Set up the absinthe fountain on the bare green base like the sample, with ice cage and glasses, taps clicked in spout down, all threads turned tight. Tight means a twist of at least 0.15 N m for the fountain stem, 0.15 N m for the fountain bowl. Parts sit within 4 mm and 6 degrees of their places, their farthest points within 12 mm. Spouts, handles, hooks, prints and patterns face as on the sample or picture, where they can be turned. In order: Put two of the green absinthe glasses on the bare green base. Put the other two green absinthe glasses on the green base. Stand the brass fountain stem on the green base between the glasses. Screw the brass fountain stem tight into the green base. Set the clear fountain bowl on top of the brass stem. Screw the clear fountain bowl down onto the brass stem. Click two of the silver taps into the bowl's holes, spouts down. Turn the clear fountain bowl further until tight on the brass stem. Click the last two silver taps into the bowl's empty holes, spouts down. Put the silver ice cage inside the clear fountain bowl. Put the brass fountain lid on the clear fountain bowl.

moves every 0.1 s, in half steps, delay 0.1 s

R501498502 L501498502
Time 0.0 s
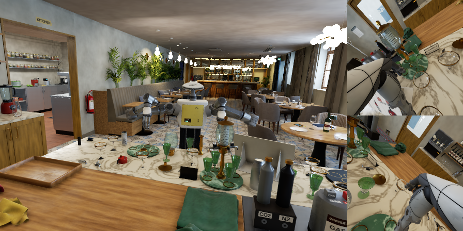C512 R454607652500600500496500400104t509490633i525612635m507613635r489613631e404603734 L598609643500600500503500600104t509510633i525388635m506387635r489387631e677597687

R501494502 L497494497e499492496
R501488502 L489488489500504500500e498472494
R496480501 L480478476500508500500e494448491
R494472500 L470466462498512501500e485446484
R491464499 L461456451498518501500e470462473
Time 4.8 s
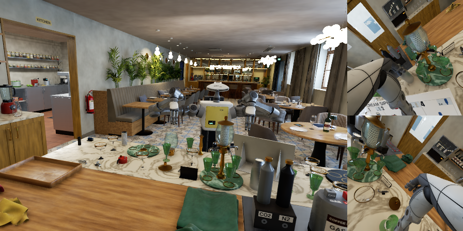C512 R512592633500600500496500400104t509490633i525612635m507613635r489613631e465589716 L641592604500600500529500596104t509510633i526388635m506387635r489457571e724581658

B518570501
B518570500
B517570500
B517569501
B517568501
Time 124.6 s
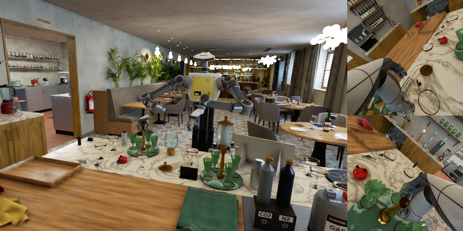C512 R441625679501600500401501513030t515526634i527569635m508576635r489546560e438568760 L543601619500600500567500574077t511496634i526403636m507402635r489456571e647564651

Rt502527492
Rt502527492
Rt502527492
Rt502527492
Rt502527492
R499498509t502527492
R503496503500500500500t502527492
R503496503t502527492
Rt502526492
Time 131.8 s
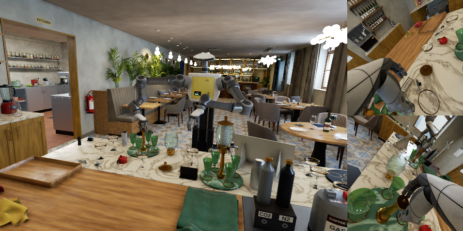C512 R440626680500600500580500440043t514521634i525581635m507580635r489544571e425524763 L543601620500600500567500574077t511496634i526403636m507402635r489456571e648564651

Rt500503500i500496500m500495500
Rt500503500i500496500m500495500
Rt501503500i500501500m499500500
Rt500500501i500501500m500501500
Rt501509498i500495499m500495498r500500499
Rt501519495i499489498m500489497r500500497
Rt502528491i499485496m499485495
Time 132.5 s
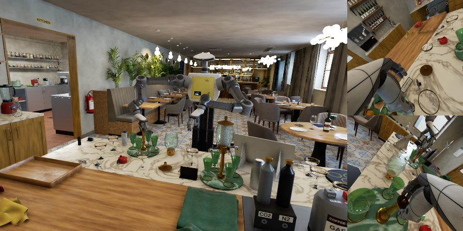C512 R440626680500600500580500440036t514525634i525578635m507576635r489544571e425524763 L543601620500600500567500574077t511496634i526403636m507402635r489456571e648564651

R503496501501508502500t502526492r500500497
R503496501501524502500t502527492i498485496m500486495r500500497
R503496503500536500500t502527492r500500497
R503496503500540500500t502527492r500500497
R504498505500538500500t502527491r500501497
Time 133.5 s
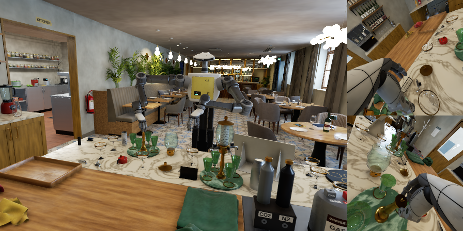C512 R439626679499600500548500412028t515528634i526576635m507569634r489545562e425517767 L542601619500600500567500574077t511496634i526403636m507402635r489456571e648564651

R514496508500522500500t502526492i498485497m500492497
R516496509499514498500t502525492
R516498509499512498500t502525491
R517498506500510500500t502525492
R517498506500510500500t502525492
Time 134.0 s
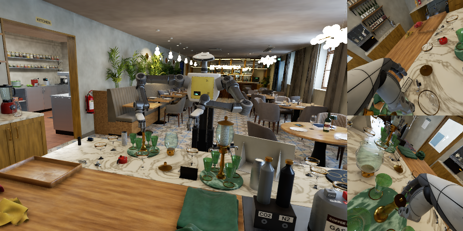C512 R438626680499600500534500406025t515529634i527575636m507566633r489546560e425519771 L542601620501600500567499574077t511496634i526403636m507402635r489456571e648564651

R517498506501510497500t502525492
R517498506501514497500t502525492i497486496
R517498504500520500500t502525492
R517498506500524500500t502525492
R519496505499526498500t502524491
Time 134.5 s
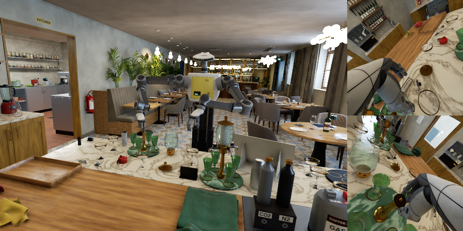C512 R438626680499600500524501403023t515529634i526575635m507563632r489546560e425523776 L542601620500600500567499574077t511496634i526403636m507402635r489456571e648564651

R520496503499526498500t502524492m500499499
R520496501499526498500t502523492
R519496499499520498500t502523492
R521496498499512498500t502522492
Rt502522492
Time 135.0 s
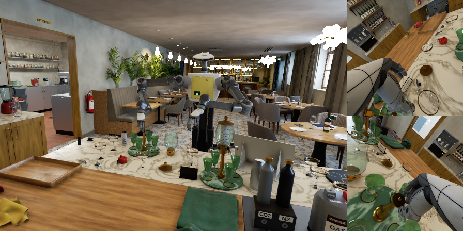C512 R438626681499600501504501400019t515531633i525573635m507561631r489546560e426530781 L542601620501600500567500574077t511496634i526403636m507402635r489456571e648564651

Rt502522492
Rt502522492
Rt501521493
Rt501521493
Rt501521493
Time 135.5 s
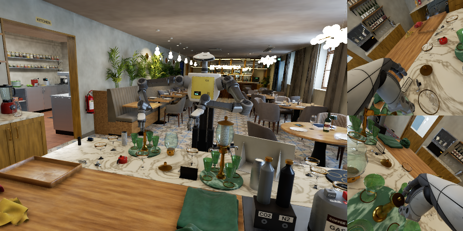C512 R439626681500600500502500400019t516532633i525573635m507561631r489546560e426531781 L543601620500600500567500574077t511496634i526403636m507402635r489456571e648564651

Rt501521493
R504496500500500500500t501521493
Rt501521493
Rt502525491i498484496m500495499
Rt502525492
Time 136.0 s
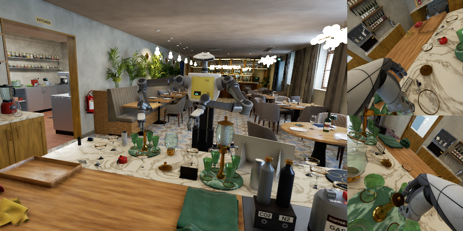C512 R439626681500600501502501400018t516533633i525573635m507561631r489546560e426531781 L543601620500600500567500574077t511496634i526403636m507402635r489456571e648564651

R503498501t502525492
Rt502525491i499483495
Rt502525491i498481495m500498500
Rt502524491
Rt502525491
Rt502520493i498484496
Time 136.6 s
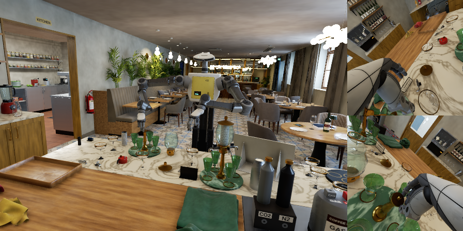C512 R439626681500600500502500400013t516534633i526572636m507555630r489546560e426531781 L543601620500600500567500574077t511496634i526403636m507402635r489456571e648564651

Rt501508498i500494499
Rt500499500i500500499m500501500
Ri500501500m500502500
hold
Rt500500499i500501500m500502500
Rt500499499i500503499m500503500
Rt499495500i500506499m500510502r500499503
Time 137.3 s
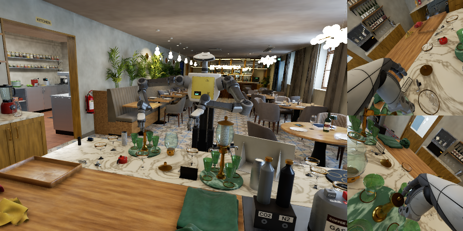C512 R439626681500600500502500400018t515531633i526574636m507557630r489546560e426531781 L543601620500600500567500574077t511496634i526403636m507402635r489456571e648564651

Rt499494501i500505500m500514504r500499506
Rt499494501i500501500m500514504r500499507
Rt500498500i500498500m500509503r500499506
Ri500497500m500505502r500499505
Rt500501500i500497500r500499504
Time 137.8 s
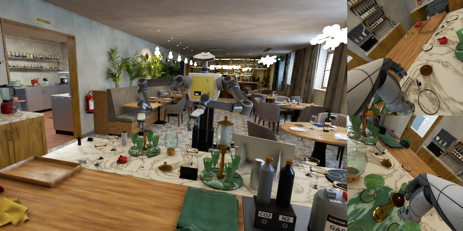C512 R439626681500600500502500400034t514525634i526578635m507573634r489545568e426531781 L543601620500600500567500574077t511496634i526403636m507402635r489456571e648564651

hold
Rm500501500
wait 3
R505496502
hold
hold
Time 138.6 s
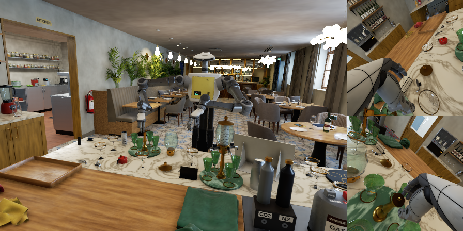C512 R439626681500600501502501400033t515526634i526575635m507575635r489544571e426531781 L543601620500600500567500574077t511496634i526403636m507402635r489456571e647564651

hold
R506490500
R511480500
R511468500
R507462502
R503466501
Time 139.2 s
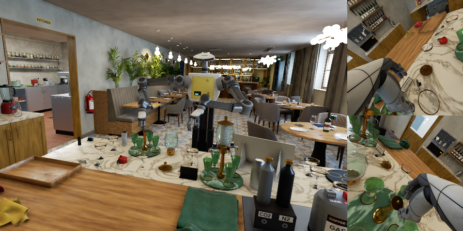C512 R440621680500600500502500400033t515526634i526575635m507575635r489544571e426529782 L543601620500600500567500574077t511496634i526403636m507402635r489456571e648564651

R503476501
R503488501
hold
hold
R508496503t499496500i500504500m500504500
R515496505498500501500t499492500i500508500m500508500
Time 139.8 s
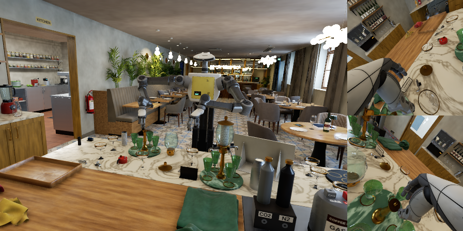C512 R440617680500600501502501400033t515526634i526575635m507575635r489544571e426525782 L543601620500600500567500574077t511496634i526403636m507402635r489456571e647564651

R517496506t498490500i500511500m500511500
R517498506t499492500
R515498505
R510498503500498500500
R505498502500484500500
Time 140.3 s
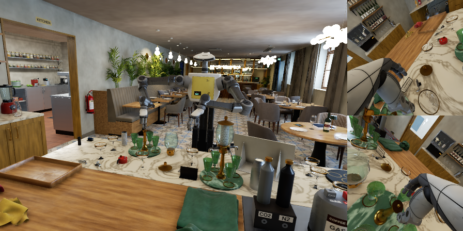C512 R444617681500600500502500400055t513516634i526586635m507587635r489544571e426526783 L543601620500600500567500574077t511496634i526403636m507402635r489456571e647564651

R503498503500468500500
R503496503500462500500
R503498501500460500500
R503498501500458500500
R501496502500458500500
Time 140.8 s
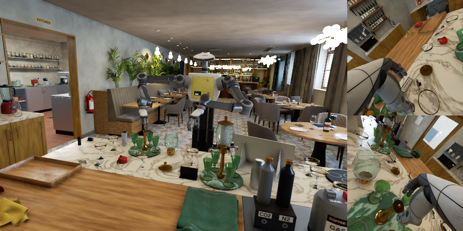C512 R444617681500600500529500404055t513515634i526587635m507587635r489544571e425518778 L543601620500600500567500574077t511496634i526403636m507402635r489456571e647564651

R501496502501458502500
R507496502503454501500e499518475
R510496503502452499500
R506496504502454499500
R505496502502458499500
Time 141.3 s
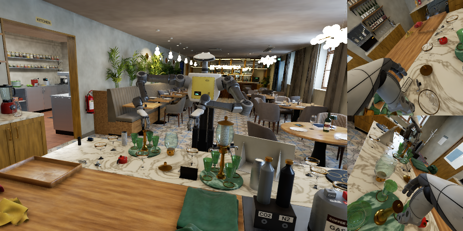C512 R444617681500600499565500424055t513515634i526587635m507587635r489544571e425516770 L543601620500600500567500574077t511496634i526403636m507402635r489456571e647564651

R505498502502470499500
hold
hold
R501498504500500500500
hold
